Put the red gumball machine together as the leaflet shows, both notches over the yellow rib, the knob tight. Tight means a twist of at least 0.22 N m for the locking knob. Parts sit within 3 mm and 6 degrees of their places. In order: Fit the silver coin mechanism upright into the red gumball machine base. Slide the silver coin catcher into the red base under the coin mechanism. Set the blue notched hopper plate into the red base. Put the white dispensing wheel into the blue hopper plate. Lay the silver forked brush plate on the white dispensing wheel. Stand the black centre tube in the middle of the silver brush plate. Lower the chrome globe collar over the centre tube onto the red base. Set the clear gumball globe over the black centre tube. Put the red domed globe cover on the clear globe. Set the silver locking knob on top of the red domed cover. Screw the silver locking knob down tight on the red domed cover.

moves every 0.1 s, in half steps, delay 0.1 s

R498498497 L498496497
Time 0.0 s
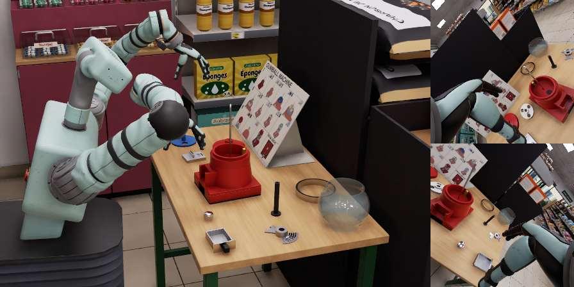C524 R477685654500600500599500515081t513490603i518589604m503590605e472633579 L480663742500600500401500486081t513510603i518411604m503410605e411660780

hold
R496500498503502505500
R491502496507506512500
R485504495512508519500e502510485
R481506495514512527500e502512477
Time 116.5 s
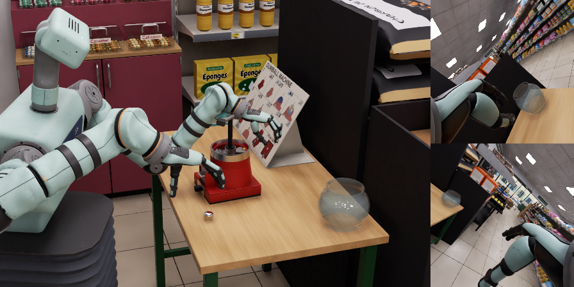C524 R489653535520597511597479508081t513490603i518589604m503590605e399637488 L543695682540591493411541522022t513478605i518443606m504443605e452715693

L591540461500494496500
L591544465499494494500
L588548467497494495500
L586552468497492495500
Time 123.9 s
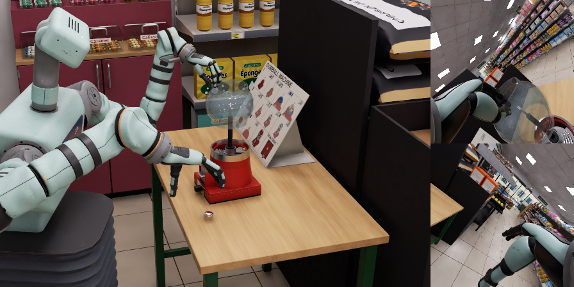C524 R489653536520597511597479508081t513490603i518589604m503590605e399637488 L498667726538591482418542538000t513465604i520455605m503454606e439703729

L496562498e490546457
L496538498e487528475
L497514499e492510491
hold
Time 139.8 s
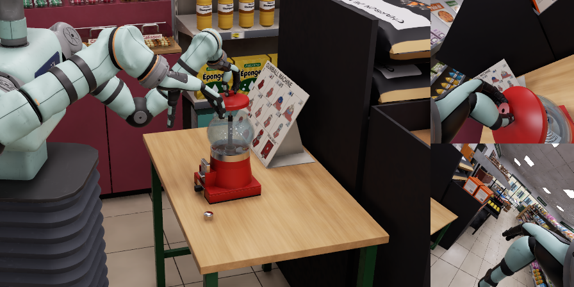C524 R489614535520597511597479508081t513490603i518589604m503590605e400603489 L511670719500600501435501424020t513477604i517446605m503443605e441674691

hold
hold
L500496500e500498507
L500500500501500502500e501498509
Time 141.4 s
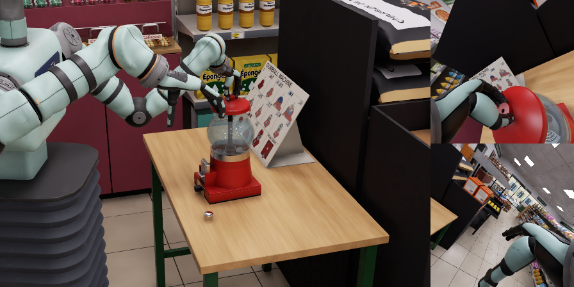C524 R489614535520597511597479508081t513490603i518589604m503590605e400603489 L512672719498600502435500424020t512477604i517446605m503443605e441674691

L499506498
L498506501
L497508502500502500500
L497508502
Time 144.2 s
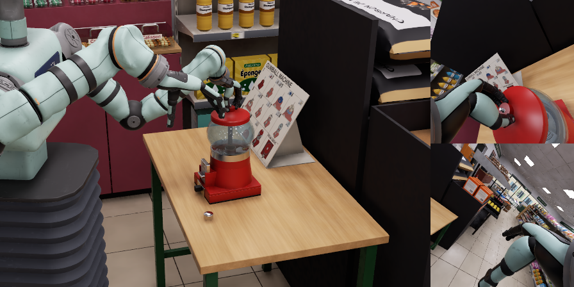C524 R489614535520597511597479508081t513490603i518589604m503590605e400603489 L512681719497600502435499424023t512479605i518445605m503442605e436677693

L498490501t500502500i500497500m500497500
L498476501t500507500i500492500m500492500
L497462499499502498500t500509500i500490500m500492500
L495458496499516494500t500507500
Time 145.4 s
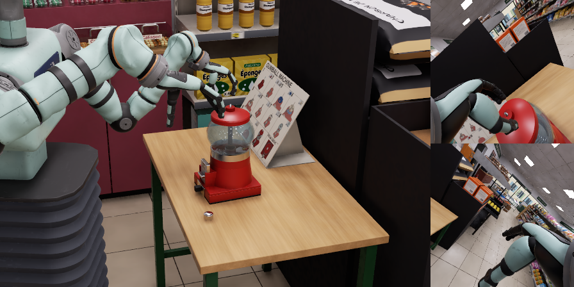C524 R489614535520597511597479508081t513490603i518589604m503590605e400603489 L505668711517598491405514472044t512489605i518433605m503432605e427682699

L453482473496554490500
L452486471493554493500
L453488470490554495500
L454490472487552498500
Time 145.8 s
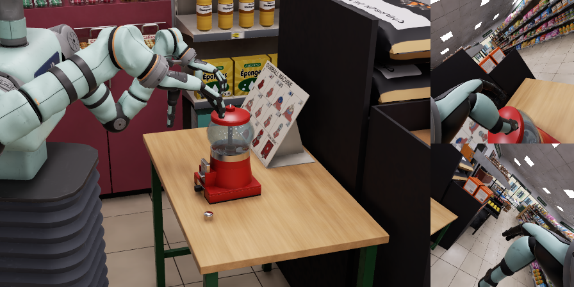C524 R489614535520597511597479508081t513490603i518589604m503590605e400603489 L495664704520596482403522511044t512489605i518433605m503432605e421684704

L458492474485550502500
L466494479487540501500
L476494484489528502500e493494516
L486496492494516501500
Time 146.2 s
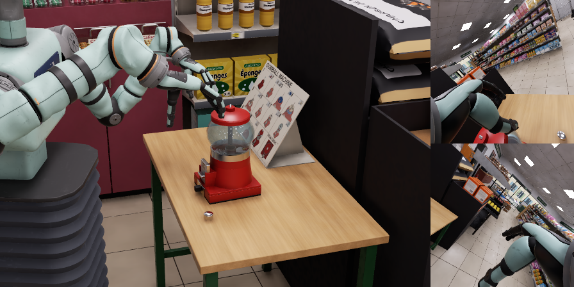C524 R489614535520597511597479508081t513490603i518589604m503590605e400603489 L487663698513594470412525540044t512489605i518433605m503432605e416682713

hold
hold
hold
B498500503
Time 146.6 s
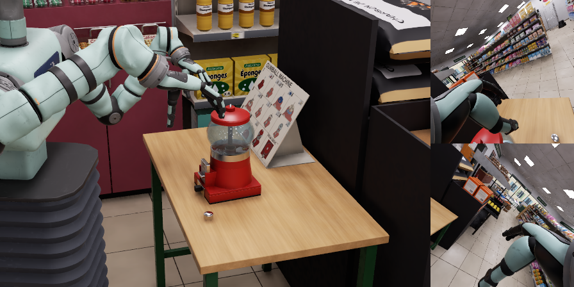C524 R489614535520597511597479508081t513490603i518589604m503590605e400603489 L485662697509593465416526548044t512489605i518433605m503432605e416682713

B493501514
B486502528
L492496502500500500500 B480502541
B474503553
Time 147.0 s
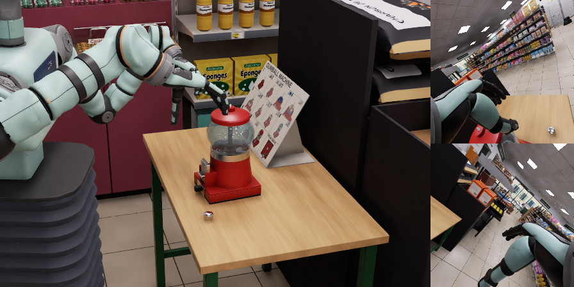C524 R491614540519597512597480513081t513490603i518589604m503590605e403602491 L479663701510593466414525544044t512489605i518433605m503432605e408682716

B469503562
B466503568
B464503572
B464503572
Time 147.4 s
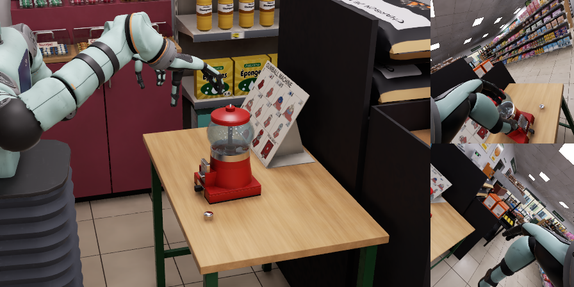C524 R488613568517597515592479533081t513490603i518589604m503590605e413602499 L444662723517593469407526525044t512489605i518433605m503432605e378682722

B466503568
B470503561
B475502551
B480502539
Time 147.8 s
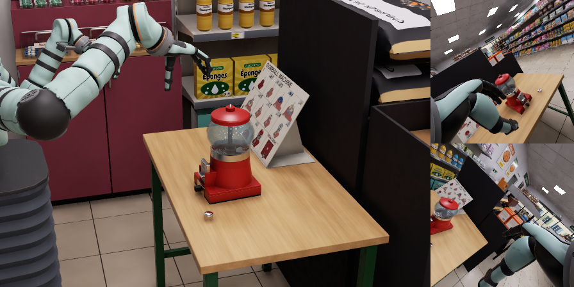C524 R482613593513597518584479550081t513490603i518589604m503590605e423603511 L408662736523593473404526506044t512489605i518433605m503432605e342682721

B487502526
B495501512
B504499509
B514496518
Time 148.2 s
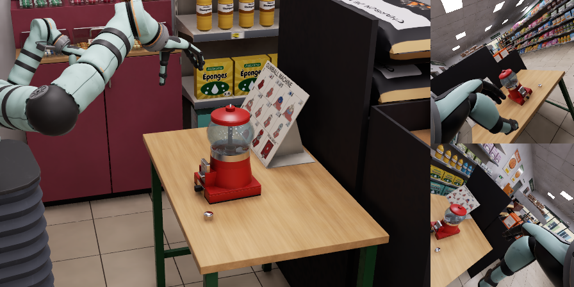C524 R479613601512597519580479556081t513490603i518589604m503590605e426603517 L395662738525593474403526499044t512489605i518433605m503432605e328682719

B524494532
B533492545
B541490555
B547490564
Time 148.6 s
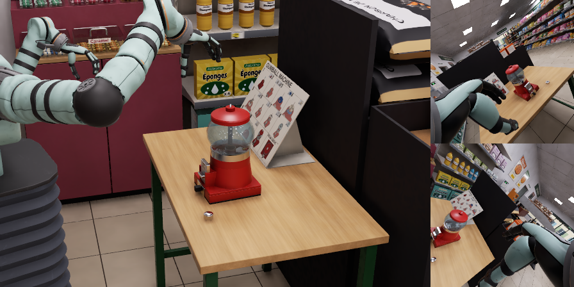C524 R492613619510597521573479564081t513490603i518589604m503590605e445603527 L394662746528593477404526488044t512489605i518433605m503432605e329682720

B551489570
B553489572
B552489571
B550490567
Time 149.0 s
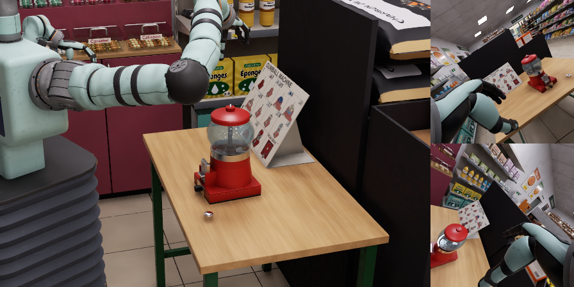C524 R512614657505597522558479579081t513490603i518589604m503590605e483603556 L389662761532593484409525468044t512489605i518433605m503432605e330682721

B544490560
B537491551
B528493539
B518496525
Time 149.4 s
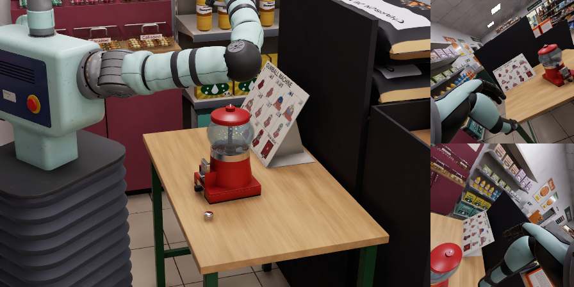C524 R522614692501597522544480588081t513490603i518589604m503590605e512602588 L382663773534593489415525453044t512489605i518433605m503432605e330682722

B508498511
hold
hold
hold
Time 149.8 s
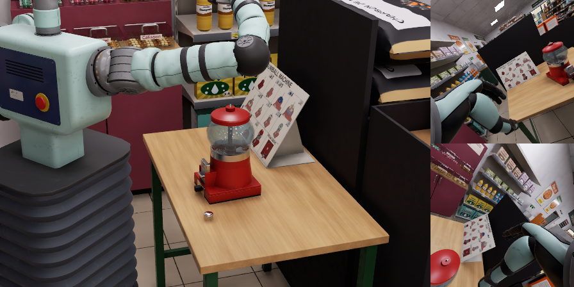C524 R521613697501597523541479589081t513490603i518589604m503590605e518602597 L379662774534593491417526450044t512489605i518433605m503432605e330682722

hold
hold
hold
hold
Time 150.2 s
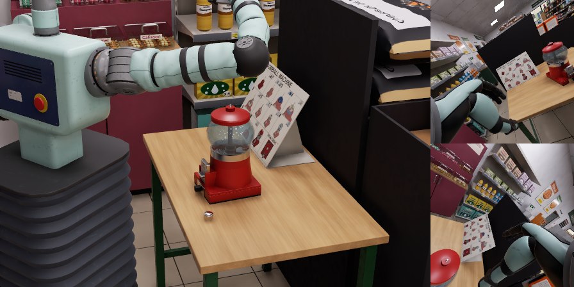C524 R522614697500597523541479589081t513490603i518589604m503590605e518603598 L380663774534593490417525451044t512489605i518433605m503432605e331682723

hold
hold
hold
Ri499500500m500496500
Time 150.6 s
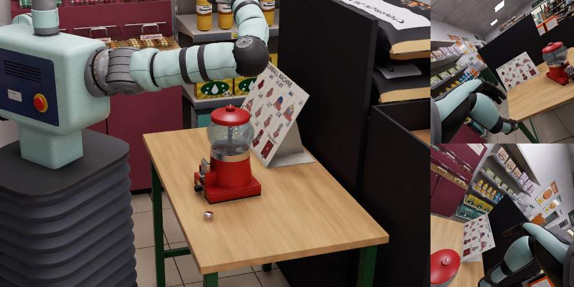C524 R521614697501597523541479589081t513490603i518589604m503590605e518603597 L380662774534593490417526451044t512489605i518433605m503432605e331682722

Ri498500500m500476497
Ri496500500m501455480
Ri496500500m501455466
Rm501472462
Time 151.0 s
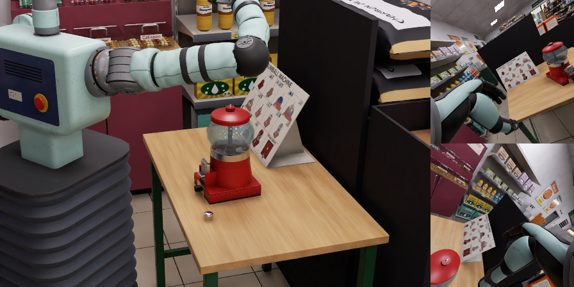C524 R522614697500597523541479589069t513490603i515589604m505554595e518603598 L380662774534593490417525451044t512489605i518433605m503432605e331682723

Rm500491478
Rm501498490
Rm500499496
R499500498t500502501i500498501
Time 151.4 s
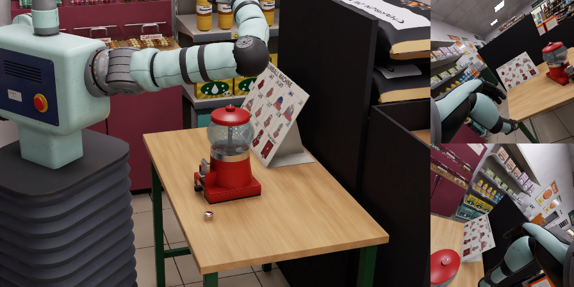C524 R522614697500597523541479589061t513489603i513588604m505537565e518603597 L380662774534593490417526451044t512489605i518433605m503432605e331682722

R494516494500494500500t500507501i500493500
R488538488497486499500t500510498i500488494
R483562484497476499500t500512494i500487489
R479584480496468500500i500489487
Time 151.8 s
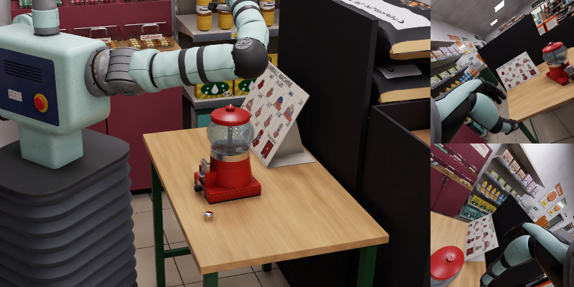C524 R520620696499598522534480592048t512496603i513576602m505536563e517603595 L380662774534593490417526451044t512489605i518433605m503432605e331682722

R478594476496466500500i500491492
R477594479496466500500t497498492i500497496
R476594480494466499500t499496490i500497499
R476596480494466499500t499499488
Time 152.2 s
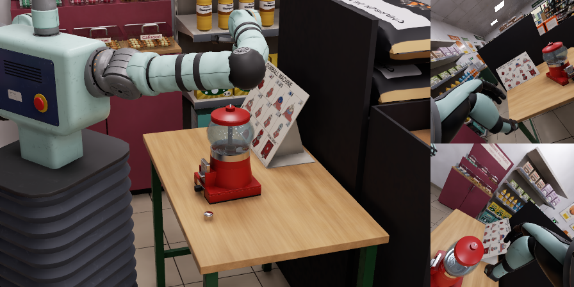C524 R515641691494598517509483598031t514508601i513567591m505536563e515606588 L380662774534593490417526451044t512489605i518433605m503432605e331682722

R476596477494464499500t499506492
R476594477496464498500t500504500i501495499
R475594478495464496500t499499499i500499500
R475596478495462496500t500502498i500501500
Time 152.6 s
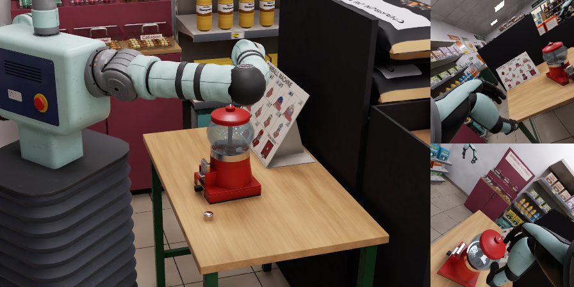C524 R511660687492599513486486598027t513511593i513564591m505536563e516616587 L380662774534593490417526451044t512489605i518433605m503432605e331682723

R475596478495462496500t500501497
R476594480495462496500t501503498
R476594480497462495500t500503499i500499500
R475596478497464495500t500502499i500500501
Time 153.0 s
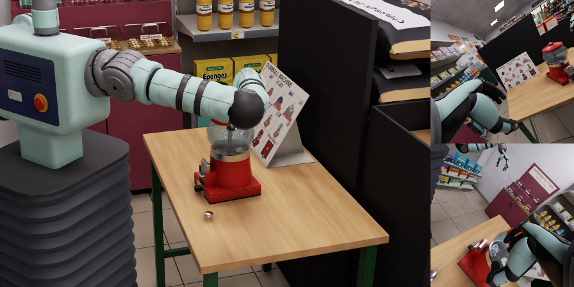C524 R505685682492599507455490589026t513512591i513565591m505536563e515631588 L380662774534593490417525451044t512489605i518433605m503432605e331682723

R475594478497464495500i500500501
R474594476497464495500i500501500
R475594478497464495500
R475594478497466495500
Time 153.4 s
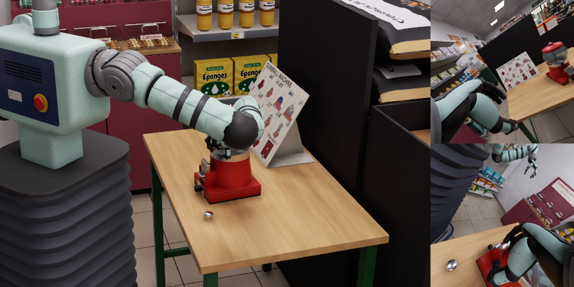C524 R500707677494600503432494573025t513514590i513565592m505536563e513645591 L380662774534593490417525451044t512489605i518433605m503432605e331682723

R476594480499466494500
R478594483499466494500
R482594485499468494500
R485592488499470494500
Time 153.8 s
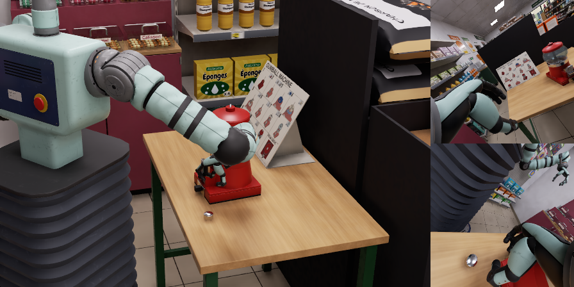C524 R495729673497600501415497553025t513514590i513565591m505536563e508658596 L380662774534593490417525451044t512489605i518433605m503432605e331682723

R490576492499474494500
R495552496500482496500
R498526497501490497500
R499506498
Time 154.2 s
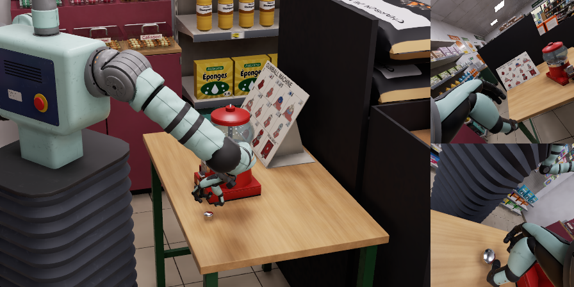C524 R494744672499600500407499537025t513514590i513565591m505536563e503667603 L380662774534593490417525451044t512489605i518433605m503432605e331682723

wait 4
R500498500
hold
R500496500
hold
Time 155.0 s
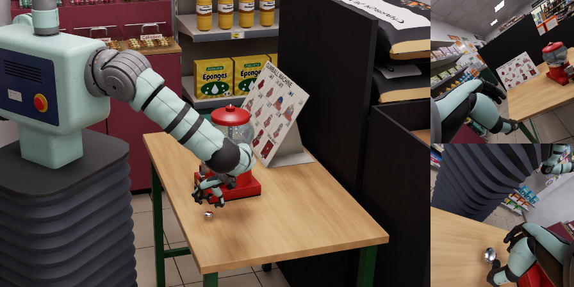C524 R494744672500600500407500537025t513514590i513565591m505536563e503668604 L380662774534593490417526451044t512489605i518433605m503432605e331682722

hold
R499514498
R499530498
R499532498
R499530498
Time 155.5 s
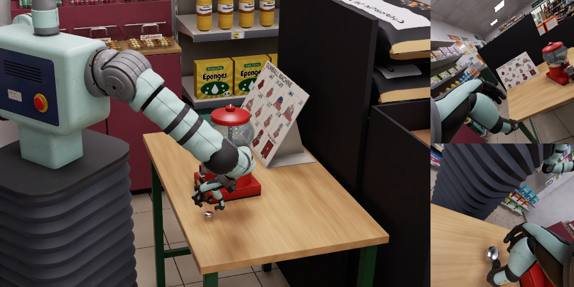C524 R494748672500600500407500537025t513514590i513565591m505536563e502669605 L380662774534593490417526451044t512489605i518433605m503432605e331682722

R499528498
R499522498
R499510498
hold
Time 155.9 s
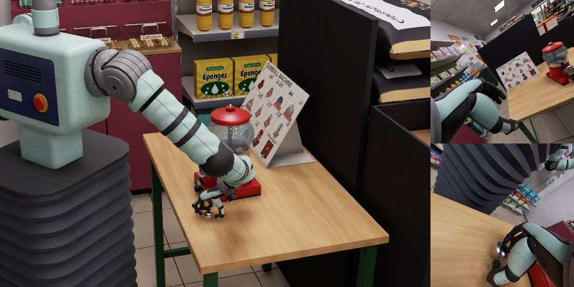C524 R494754672500600500407500537025t513514590i513565591m505536562e499673608 L380662774534593490417526451044t512489605i518433605m503432605e331682722

Rm501500501
hold
Rt500502500i500497500
Rt500504500i500495500
hold
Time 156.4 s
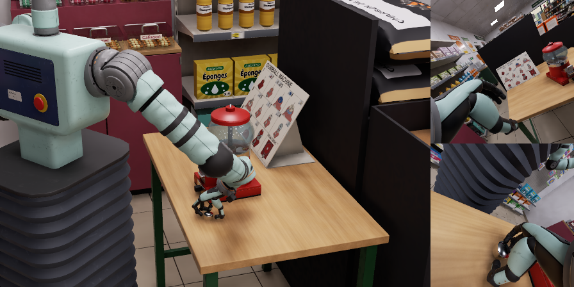C524 R494755672500600500407500537023t513514590i513564591m506536562e499673608 L380662774534593490417526451044t512489605i518433605m503432605e331682722

Ri501495500
Rt501502500i501495500
Ri501495500
Rt501503500i500501500
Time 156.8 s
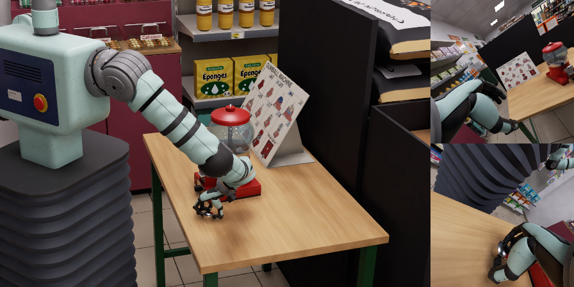C524 R494755672500600500407500537017t514518590i514559592m506536561e499673608 L380662774534593490417526451044t512489605i518433605m503432605e331682722

Rt501504500
Rt500501500i500497499
Rt500503499i501494498m500500499
R499496498t500505498i501492497m500500497
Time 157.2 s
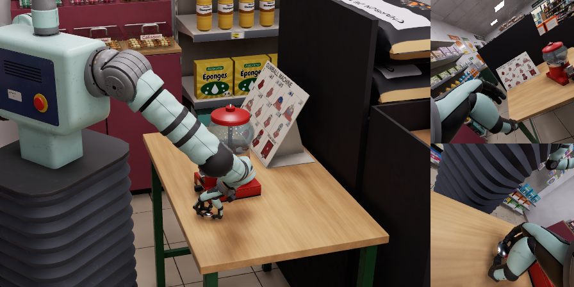C524 R494755672500600500407500537016t514519591i514559592m506536562e499673608 L380662774534593490417526451044t512489605i518433605m503432605e331682722

R499478498i501493498
R499456498t501506498m500500497
R497428499m500500497
R496406500500496500500i501493498
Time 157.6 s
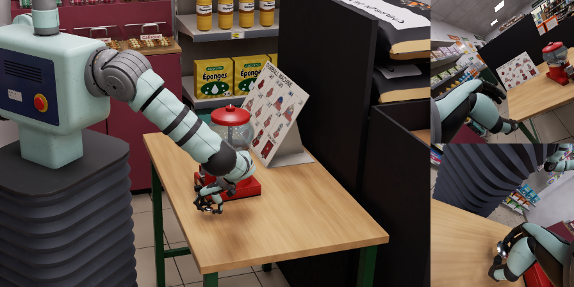C524 R494748672500600500407500537014t514520590i514557591m506536558e501671606 L380662774534593490417525451044t512489605i518433605m503432605e331682722

R493394500500494500500m500500497
R489390502501494502500
R491390508499494503500
R491390512499492503500t499505498m500501498
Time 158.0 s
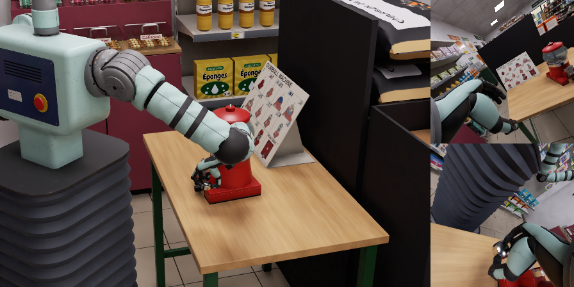C524 R492726673501600501406501533014t515520590i514557592m506536555e508659600 L380662774534593490417526451044t512489605i518433605m503432605e331682722

R495390522499492503500
R498392532500492504500
R506398543500494504500
R517406555499494503500
